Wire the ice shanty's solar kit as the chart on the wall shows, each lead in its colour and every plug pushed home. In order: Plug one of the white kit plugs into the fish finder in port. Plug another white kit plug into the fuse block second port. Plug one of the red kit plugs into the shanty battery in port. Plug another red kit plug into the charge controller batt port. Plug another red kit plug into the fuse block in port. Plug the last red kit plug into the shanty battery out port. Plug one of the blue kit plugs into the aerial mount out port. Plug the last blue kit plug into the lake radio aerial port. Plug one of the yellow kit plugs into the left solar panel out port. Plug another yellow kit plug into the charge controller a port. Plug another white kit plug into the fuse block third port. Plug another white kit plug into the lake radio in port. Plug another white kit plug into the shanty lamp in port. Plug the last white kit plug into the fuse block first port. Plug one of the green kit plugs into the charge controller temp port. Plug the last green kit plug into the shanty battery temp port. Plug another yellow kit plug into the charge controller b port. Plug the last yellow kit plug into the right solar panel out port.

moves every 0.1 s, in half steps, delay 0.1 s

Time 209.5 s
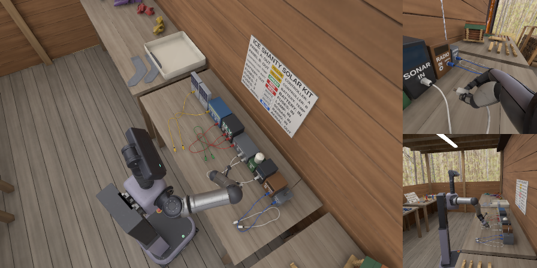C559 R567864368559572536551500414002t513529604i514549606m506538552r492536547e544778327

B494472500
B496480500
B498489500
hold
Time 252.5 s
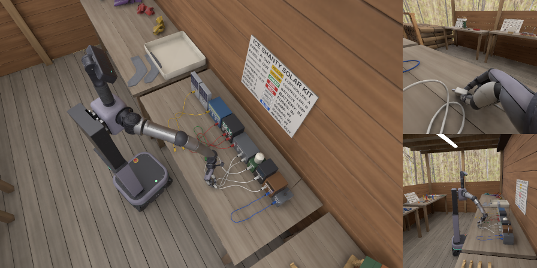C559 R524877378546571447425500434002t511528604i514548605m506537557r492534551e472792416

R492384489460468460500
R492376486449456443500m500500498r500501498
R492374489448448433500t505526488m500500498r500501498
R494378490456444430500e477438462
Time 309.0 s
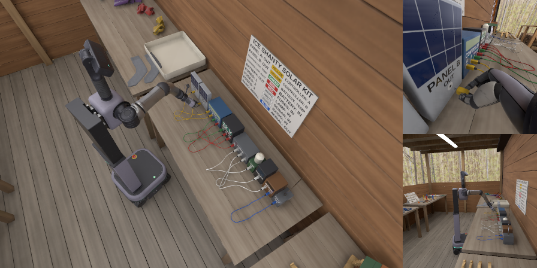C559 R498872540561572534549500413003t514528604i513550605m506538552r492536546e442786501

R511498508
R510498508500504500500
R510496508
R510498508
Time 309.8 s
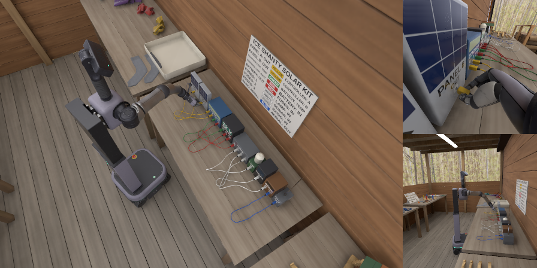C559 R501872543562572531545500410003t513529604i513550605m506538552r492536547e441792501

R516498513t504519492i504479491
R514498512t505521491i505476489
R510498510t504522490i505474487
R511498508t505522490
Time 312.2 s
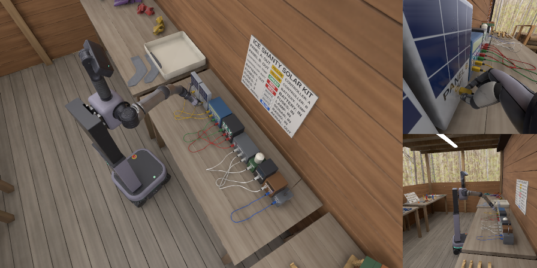C559 R503872543563572531545499410001t513531603i513551605m506538552r492536547e441794501

Rt499500500i500501500
Rt499499500i500502500
Rt499497500i500503500
Rt499497500i500503500
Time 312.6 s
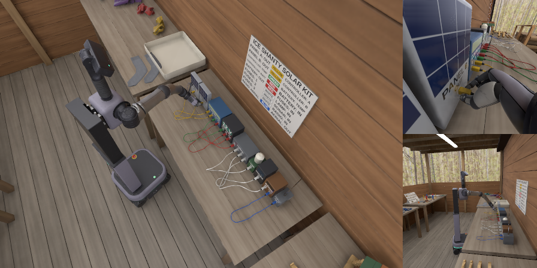C559 R503872543563572531545500411005t512529604i513554605m506538552r492536547e442792501

hold
R498498499t500497500i500501500m500499502r500499501
Rt501497501m500499505r500499504
Rt501497501m500499507r500498505
Rt501497501m499499506r500498505
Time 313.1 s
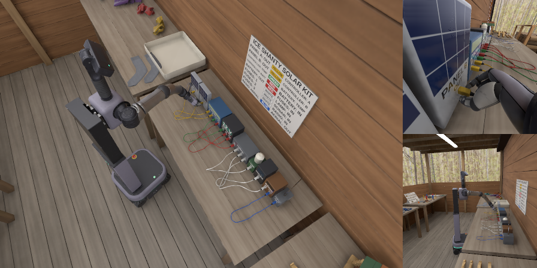C559 R502872543563572531545500411010t512524604i513556605m506537555r492535549e442792501

Rm500498504r500499504
R496492498t500497500i500502500m500499503r500500503
R484472491m500500502r500500502
R467448482t500496500i500503500
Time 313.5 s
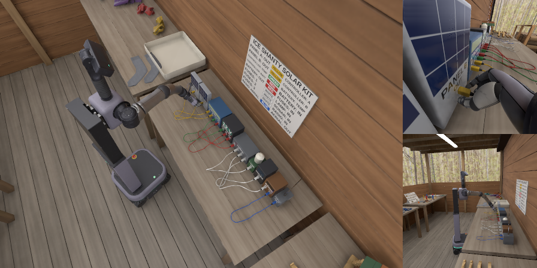C559 R502872543562572531545500411011t513522605i513557605m506535561r492534554e442792501

R436430463t500489500i500511500
R406426446t500486500i500514500m500501501e488368498
R386434433500500500500t500489500e476376498
R377446428e466394500
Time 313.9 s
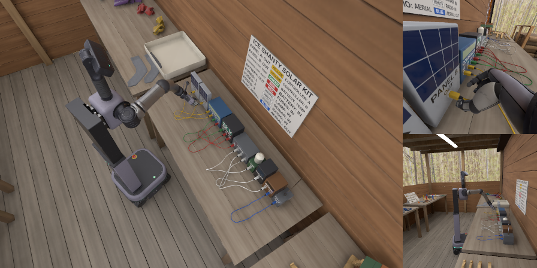C559 R494863539562571532545500411026t512513605i513567606m505536562r492534555e442777501

R385458430
R403466440
R435478460
R464488478
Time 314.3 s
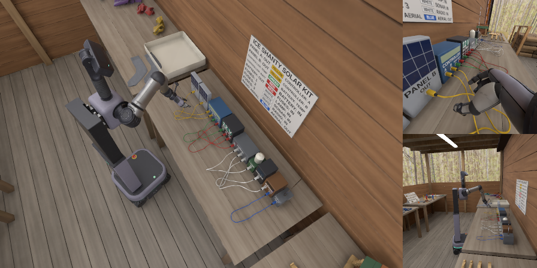C559 R476856528562571532545500411035t512507605i513572605m505537563r492534555e437761500

hold
hold
hold
hold
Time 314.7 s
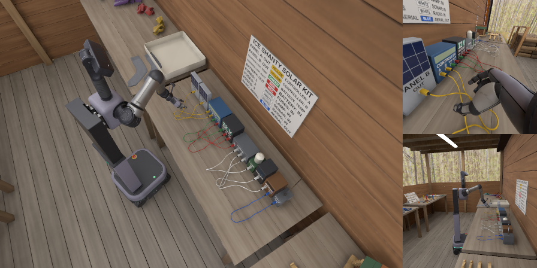C559 R472854526562572531545500411035t512507605i513572605m505537563r492534555e436759500

hold
hold
hold
hold
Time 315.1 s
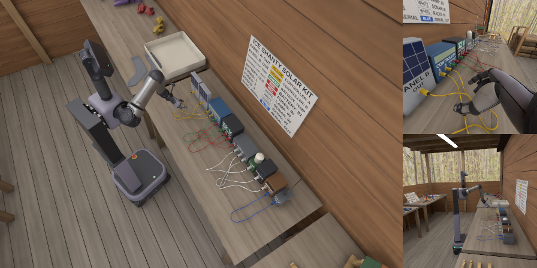C559 R472854525562572531545500411035t512507605i513572605m505537563r492534555e436759500

hold
hold
hold
hold
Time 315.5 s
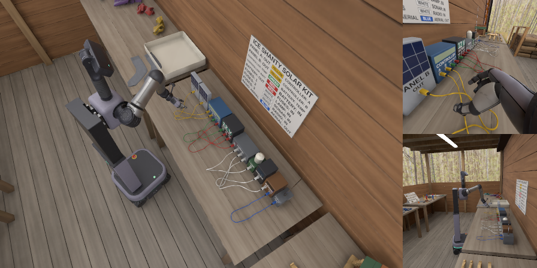C559 R472854525562572531545500411035t512507605i513572605m505537563r492534555e436759500

done
